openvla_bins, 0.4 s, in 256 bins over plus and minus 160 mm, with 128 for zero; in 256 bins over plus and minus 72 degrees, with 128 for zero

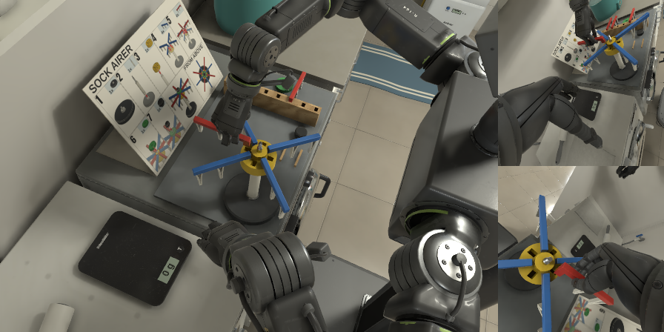R -30 -66 850, -8 32 95, -41 86 -32, 7, tips 12 28 104, 20 48 106, 5 49 106, -9 36 47, -18 35 43. L -19 146 617, -3 61 79, 51 69 -51, 81, tips 13 10 103, 18 -89 104, 3 -90 105, -11 -90 102, -24 -88 86. Base. Camera 939, 7 -55 -83

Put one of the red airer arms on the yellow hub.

129 127 128 128 128 128 0 129 128 128 128 128 128 128 128 128 128 128 128 128 128 128 128 128 128 128 128 128 255 128 128 128 128 128 128 128 128 128 128 128 128 128 128 128 128 128 128
